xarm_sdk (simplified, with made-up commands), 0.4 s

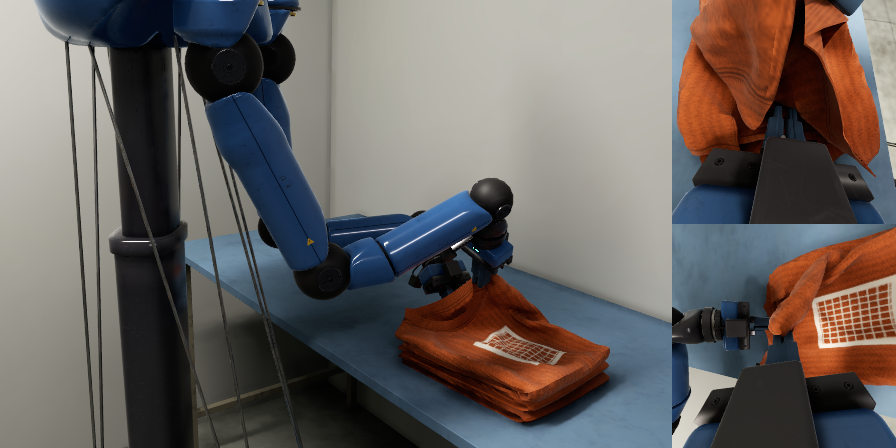R 523 54 985, 6 54 -84, 65 -66 -38, 3. L 499 113 875, 36 -61 -71, -86 -51 0, 8. Base. Camera 299 -1233 1435, -5 96 -26, 100 5 1
right.set_servo_cartesian([523.2, 54.4, 985.1, -155.8, -23.2, 34.5])
right.set_gripper_position(24)
left.set_servo_cartesian([499.2, 113.2, 874.7, -179.7, -44.7, -59.8])
left.set_gripper_position(72)
base.move(0.0, 0.0, 0.0)

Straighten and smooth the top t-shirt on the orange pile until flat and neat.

right.set_servo_cartesian([523.2, 54.4, 985.1, -155.7, -23.1, 34.4])
right.set_gripper_position(0)
left.set_servo_cartesian([509.7, 95.7, 877.7, -179.9, -45.9, -63.2])
left.set_gripper_position(172)
base.move(0.0, -0.2, 0.0)
